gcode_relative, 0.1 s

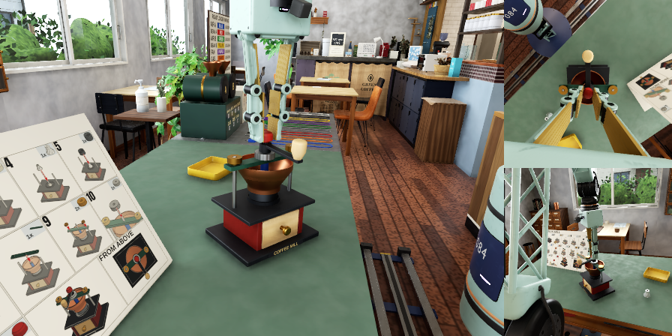R 592 40 233, 0 0 -100, 76 65 0, 25. Camera 503 674 380, 17 -93 -34, -98 -19 2

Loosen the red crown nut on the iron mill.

G91 G1 X0.0 Y0.0 Z0.0 A0.1 B0.1 C9.0 S0.5
